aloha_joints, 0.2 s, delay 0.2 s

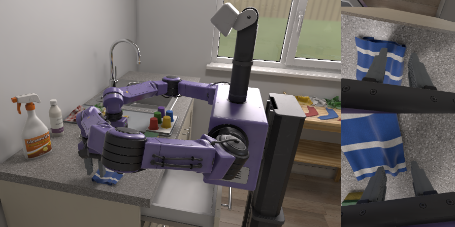R joints 88 24 94 86 50 115 -64, 522 -52 945, -3 0 -100, 100 -2 -2, 46. L joints 111 38 65 97 -46 -93 -10, 515 153 945, -2 0 -100, 100 -2 -2, 40. Torso joints 731. Base. Camera 102 903 1555, 18 -90 -41, -98 -21 4
[1.934, 0.655, 1.138, 1.692, -0.804, -1.619, -0.167, 0.42, 1.528, 0.410, 1.645, 1.506, 0.881, 2.011, -1.124, 0.49, 0.731, 0.000, 0.000, 0.000]

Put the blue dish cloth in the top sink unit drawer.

[1.881, 0.656, 1.147, 1.689, -0.858, -1.592, -0.170, 0.42, 1.469, 0.408, 1.665, 1.503, 0.833, 2.000, -1.123, 0.49, 0.734, 0.000, 0.000, 0.000]
